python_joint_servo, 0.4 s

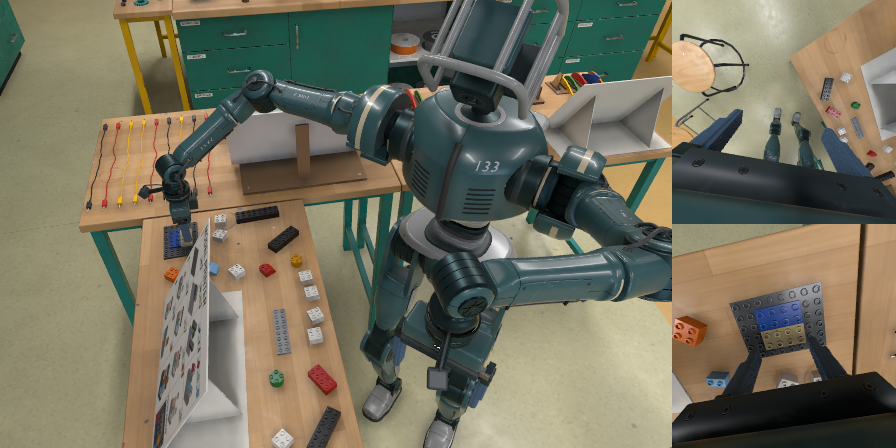R joints 47 90 -78 71 -79 61 21, 303 -656 46, -1 0 -100, -67 -74 1, 66. L joints 116 27 -101 73 -68 98 -135, 530 159 371, 0 0 -100, 0 -100 0, 110. Torso joints 491. Base. Camera 935 243 1044, -61 -39 -69, -55 84 1
right.servo_j([0.816, 1.574, -1.353, 1.243, -1.385, 1.072, 0.362])
right.gripper.move(0.066)
left.servo_j([2.032, 0.478, -1.766, 1.270, -1.188, 1.715, -2.362])
left.gripper.move(0.110)
torso.move(0.491)
base.move(0.000, 0.000, 0.000)

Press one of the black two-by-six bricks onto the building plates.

right.servo_j([0.942, 1.776, -1.319, 1.661, -1.486, 1.210, 0.514])
right.gripper.move(0.040)
left.servo_j([2.032, 0.477, -1.766, 1.268, -1.188, 1.715, -2.363])
